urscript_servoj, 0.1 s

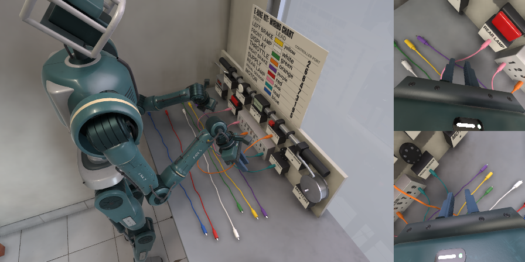R joints 13 5 -9 117 -18 -103 37, 475 -265 135, 46 -33 -83, -58 -81 0, 26. L joints 20 0 -28 96 -22 -96 57, 517 152 81, 47 34 -82, 57 -82 -1, 23. Torso joints 508. Base. Camera 89 -765 908, 26 67 -70, 93 -36 0
servoj([0.2236, 0.0798, -0.1607, 2.0382, -0.3054, -1.7939, 0.6475]) # right
rq_move(194) # right
servoj([0.3534, 0.0075, -0.4855, 1.6760, -0.3768, -1.6823, 0.9913]) # left
rq_move(202) # left
set_torso([0.508])
set_base([0.000, 0.000, 0.0000])

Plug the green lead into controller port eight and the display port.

servoj([0.1642, 0.0567, -0.1434, 2.0426, -0.4027, -1.7978, 0.7608]) # right
rq_move(201) # right
servoj([0.3145, 0.0226, -0.4264, 1.7130, -0.4293, -1.7377, 1.0674]) # left
set_base([0.000, 0.000, 0.0001])
